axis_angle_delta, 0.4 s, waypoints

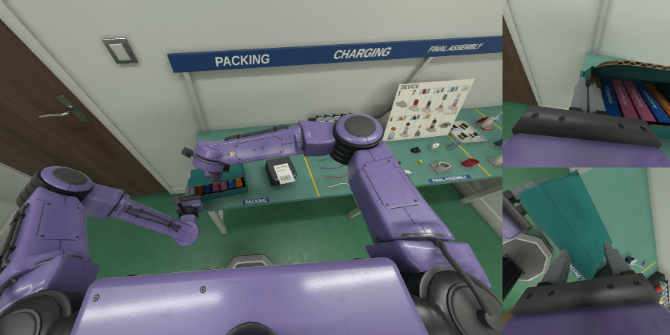R 463 96 208, 38 6 -92, 91 -22 36, 64. L 463 232 97, 97 12 -20, 12 -99 -3, 6. Base. Camera 120 -3 742, 54 -4 -84, -6 -100 0

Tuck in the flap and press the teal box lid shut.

right position: -1.2 -0.1 -2.4; rotation: 0.10 -0.99 0.05 9.4
left position: 0.0 0.0 0.0; rotation: -0.31 0.94 0.13 0.2; gripper: 0.0
base: 0.0 0.0 0.0
